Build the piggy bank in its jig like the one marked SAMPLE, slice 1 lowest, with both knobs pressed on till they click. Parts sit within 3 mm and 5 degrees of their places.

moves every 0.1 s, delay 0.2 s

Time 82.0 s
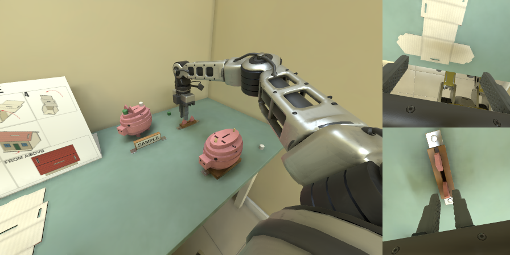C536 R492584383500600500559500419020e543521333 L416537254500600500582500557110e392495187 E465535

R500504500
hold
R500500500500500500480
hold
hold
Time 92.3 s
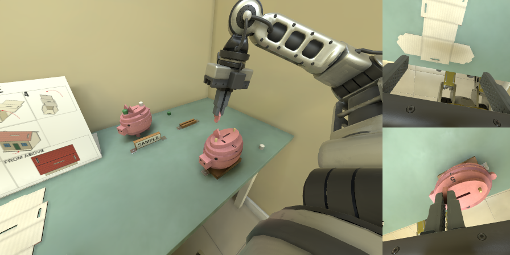C536 R521548330486599495591515539006e592522315 L416536254500600500582500557110e392495187 E465535

R503519492
R500514499499499500500
R500505500
hold
hold
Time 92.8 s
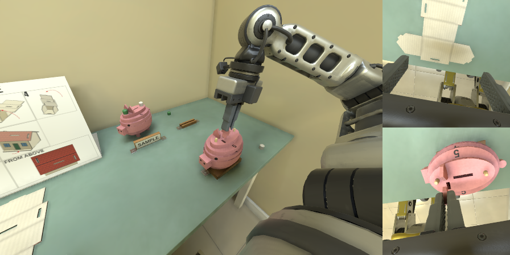C536 R524554320486599490579517559006e597527312 L416536254500600500582500557110e392495187 E465535

R500503500
R500507500
R500509501
R500508501500499501500
R500506500
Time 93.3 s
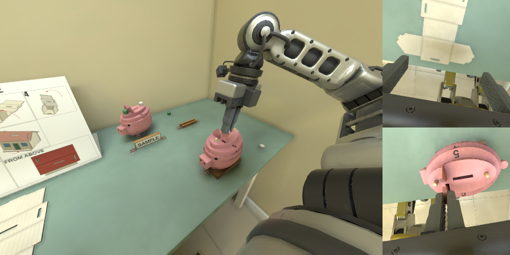C536 R524556320486599490579517558006e597528312 L416536254500600500582500557110e392495187 E465535

R500505500500500500500
hold
R501503501
R502503502
R502504502501500499500
R500504501503500495500
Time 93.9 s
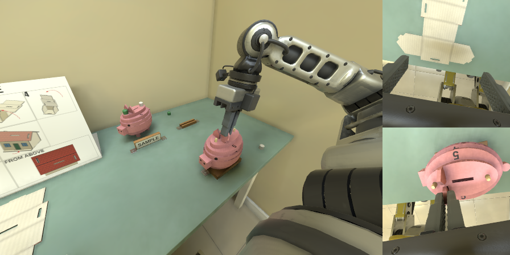C536 R524558320485598489579518559006e598529311 L416536254500600500582500557110e392495187 E465535

R499505500506500492500e492487506
R498504499507500492500
R498503498506500493500
R498504499503500495500
R499504499502500497500
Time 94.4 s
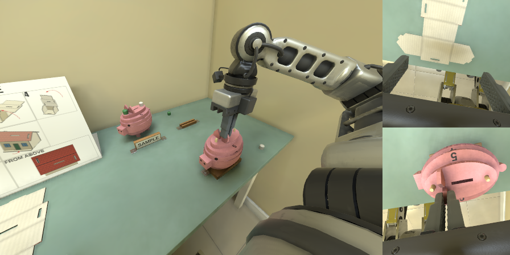C536 R524560320494600497580507560006e596525313 L416537254500600500582500557110e392495188 E465535

R500503499
hold
hold
R500501500500500500510
hold
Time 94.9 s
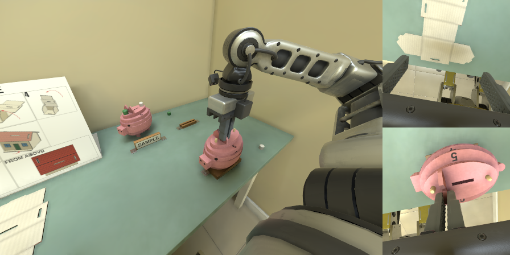C536 R524561319500600500580500560006e594523314 L416537254500600500582500557110e392495187 E465535

hold
hold
R500495500
R500485500
R495481509501500501500
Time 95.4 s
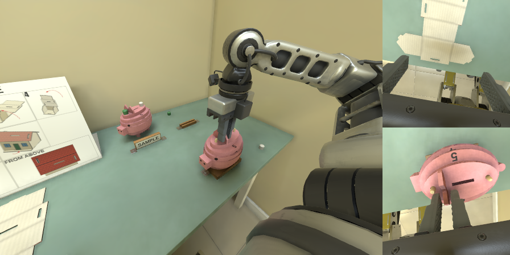C536 R524561319500600500580500560016e594523314 L416537254500600500582500557110e392495187 E465535

R486485524503500502500
R478494536504500503504
R474505542506500505500
R472512545507500505500e484494510
R472514547507500505500e480494511
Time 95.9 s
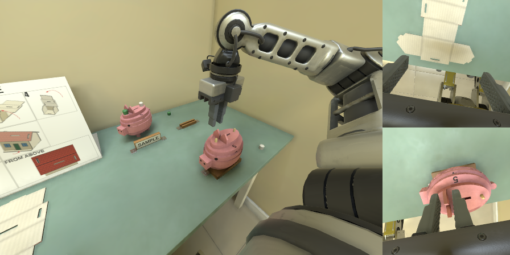C536 R517555331496600505580500560020e589519317 L416537254500600500582500557110e392495187 E465535

R472514548507500505504e480496511
R472515547507500505500
R472514547507500505500
R472514547507500506500
R471514547507500506505
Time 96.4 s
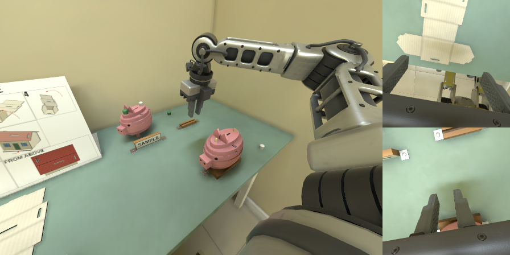C536 R501562357487598517580500560024e577516324 L416536254500600500582500557110e392495187 E465535

R471514546507500505500e471502511
R472514546507500505500e470503510
R472514547507500505500e469507509
R472514547507500506504e466510509
R472513547507500506500
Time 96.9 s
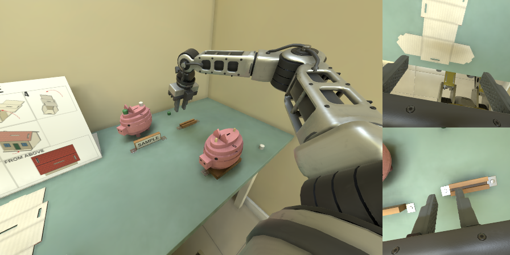C536 R486570383479593528580500560029e562518330 L416536254500600500582500557110e392495187 E465535

R473513546507500505500
R473512544507500505500
R476510538506500504504
R482508529505501503500
R490505518504501502500
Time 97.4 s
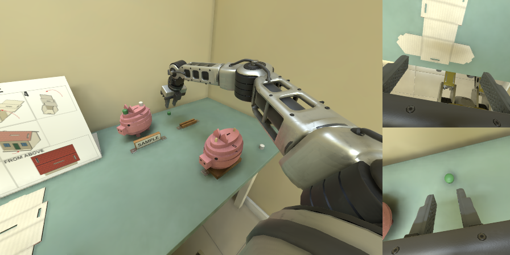C536 R471577407470587539580501560037e540525334 L416536254500600500582500557110e392495187 E465535

R496502508
hold
hold
hold
R501508501
R502517502
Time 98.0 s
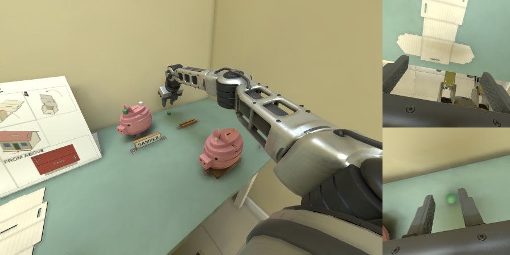C536 R467578414469585542580500560037e528530333 L416536254500600500582500557110e392495187 E465535

R502524502
R501525501
R500522500
R500515500
R500507500
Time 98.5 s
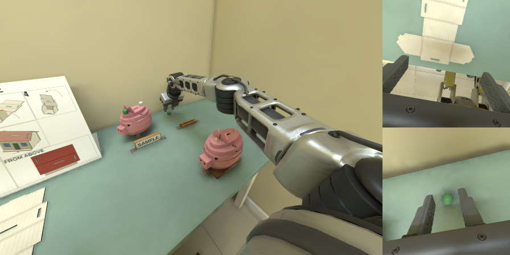C536 R468588414469585543580500560037e528535333 L416536254500600500582500557110e392495187 E465535

R500502500
hold
R500500500500499500464
hold
hold
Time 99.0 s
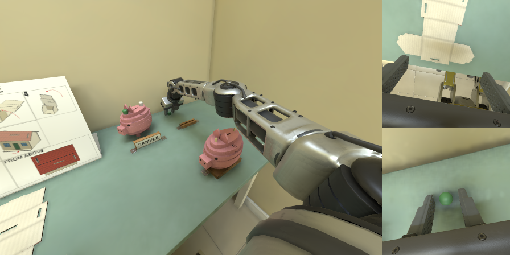C536 R468592414469585543580500560037e527537333 L416536254500600500582500557110e392495187 E465535

hold
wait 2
R501490498500501500500
R503481495500503500500
R508480487500507500500
R512485478500511500500
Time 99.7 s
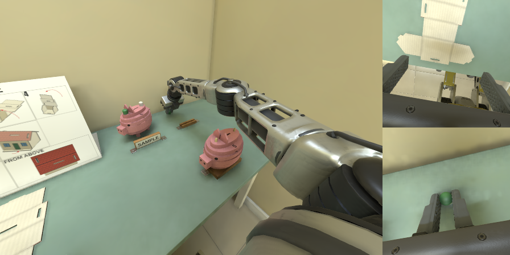C536 R468589414469585543581500559019e528536333 L416536254500600500582500557110e392495187 E465535

R516486471499514500500
R520485463499518500500
R523484457499521500500e532472494
R525482454499522500500e527473492
R526482453499523500500
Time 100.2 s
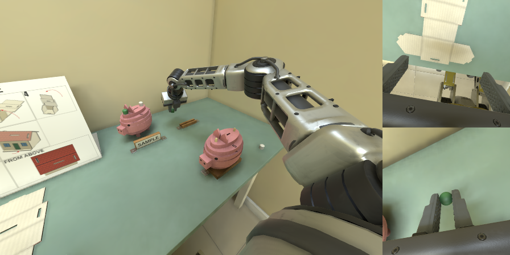C536 R477580398481585550593500536019e546524334 L416536254500600500582500557110e392495187 E465535

R526482453499523500500
R526482453499523499500
R526482453499523499500
R525482453500523500500e508485493
R526481452499524500500e505484492
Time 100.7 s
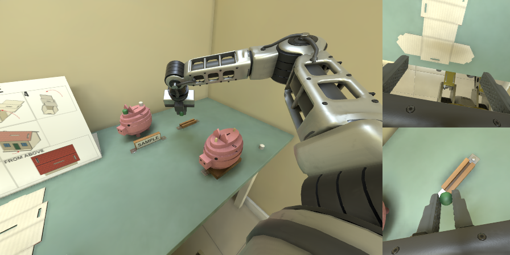C536 R491570373503585553600501494019e558512329 L416536254500600500582500557110e392495187 E465535

R526481451499524499500e503485493
R525482451499523499500e502487493
R525482451499523499500e502486493
R525481451499523499500e502480489
R525481451499523499500e502473484
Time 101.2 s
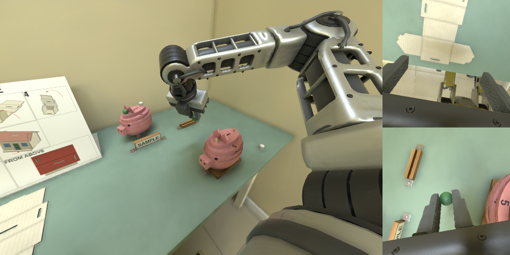C536 R505560346525585547588501452019e563505325 L416536254500600500582500557110e392495187 E465535

R524483453499522499500e502471480
R520488458499519500500e502478483
R513500471498513500500e500490493
R507510485498507499500e497499501
R502509494
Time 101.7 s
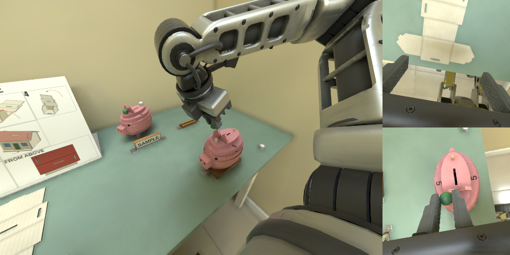C536 R517552322540585535563502423019e565493317 L416536254500600500582500557110e392495188 E465535

hold
hold
hold
R500505500
R500510500
R500511501500500501500
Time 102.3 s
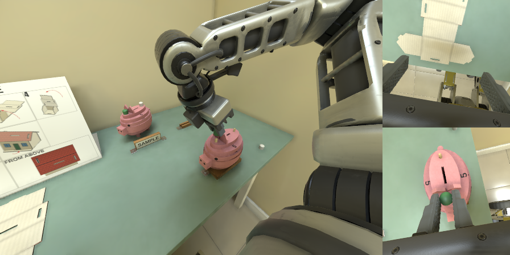C536 R518555320542585532560500420019e564493317 L416537254500600500582500557110e392495187 E465535

R500509500
R500507500
R499506500
hold
R500501500
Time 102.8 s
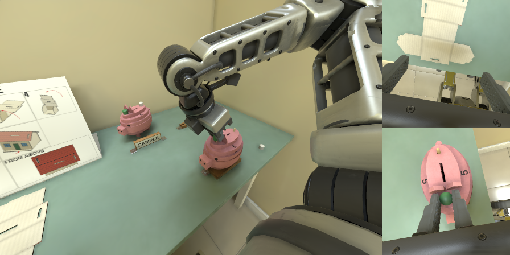C536 R518560320542585532560500420019e563494319 L416537254500600500582500557110e392495187 E465535

hold
hold
R500503500
R500506500
R500506500
R500507500
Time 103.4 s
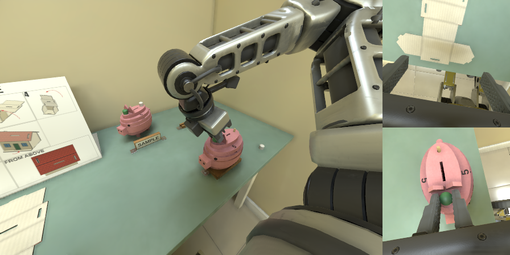C536 R518561320542585532560500420019e563495319 L416537254500600500582500557110e392495187 E465535

R500509501
R501510501
hold
hold
R500504501
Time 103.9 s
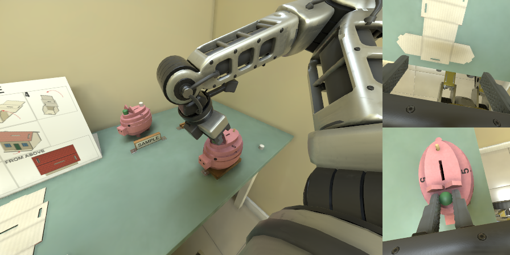C536 R518563320542584533560501420019e561495320 L416537254500600500582500557110e392495188 E465535

R500501501
R500499501
R500496500
R500495500
R500495500
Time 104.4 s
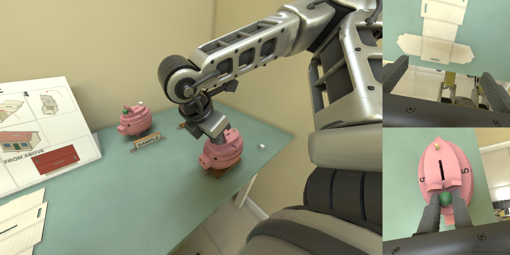C536 R518562320542585532560500420019e562495320 L416537254500600500582500557110e392495187 E465535

hold
hold
hold
R499502500
R499505500
R500504500
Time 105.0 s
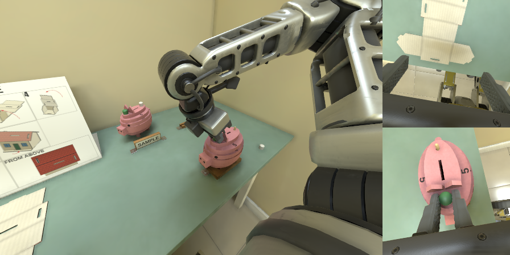C536 R518561320542585532560500420019e563495319 L416536254500600500582500557110e392495187 E465535

R500501500500500500512
hold
hold
hold
R500499500
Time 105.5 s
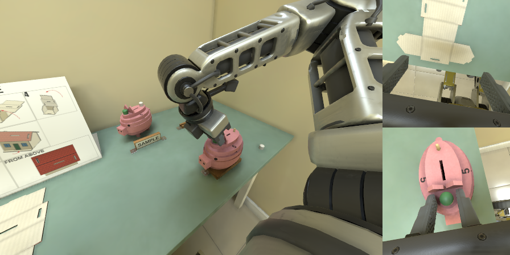C536 R518562320542585532560500420031e562495320 L416537254500600500582500557110e392495187 E465535

R500490500
R501480500
R506472503499496501500
R512469507498489503500e533503488
R522484512495480505500e552523490
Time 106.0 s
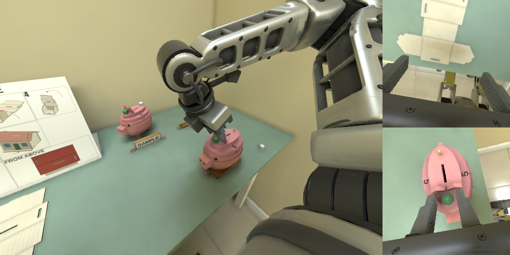C536 R519556320542585532561500421031e564494319 L416537254500600500582500557110e392495187 E465535

R531502517492472506500
R536512519491468506500
R536515518490467505503
R536517518489466503500
R539518518488465502500
